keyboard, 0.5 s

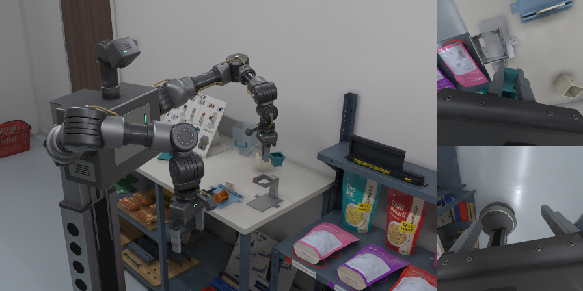R -84 749 1097, 0 100 0, -47 0 -88, 110. L 193 846 1808, 0 100 0, -24 0 97, 21. Base. Camera 1854, 0 40 92, 100 0 0

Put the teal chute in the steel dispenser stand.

L> a37 f20 s74 q25 x21
